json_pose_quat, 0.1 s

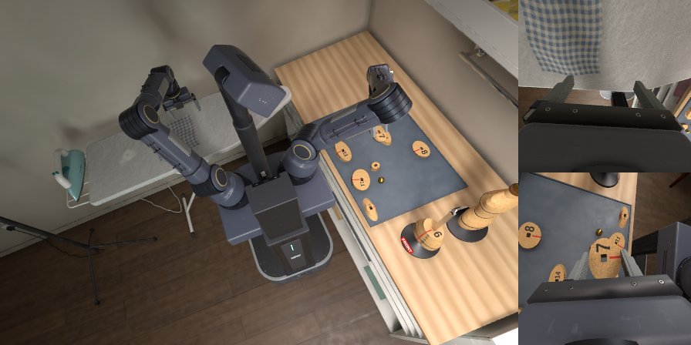R 46 -494 218, -58 16 -80, -20 92 33, 56. L 442 221 302, 0 0 -100, 0 -100 0, 110. Base. Camera -507 -2 1260, 48 1 -87, -31 -93 -19
{"right": {"position": [0.046, -0.494, 0.218], "rotation": [0.288, 0.148, -0.937, -0.129], "gripper": 0.056}, "left": {"position": [0.442, 0.221, 0.302], "rotation": [0.001, -1.000, 0.000, 0.001], "gripper": 0.110}, "base": [0.000, 0.000, 0.000]}

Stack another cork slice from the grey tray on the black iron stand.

{"right": {"position": [-0.014, -0.497, 0.252], "rotation": [0.322, 0.131, -0.924, -0.160], "gripper": 0.050}, "left": {"rotation": [0.000, -1.000, 0.000, 0.000]}}
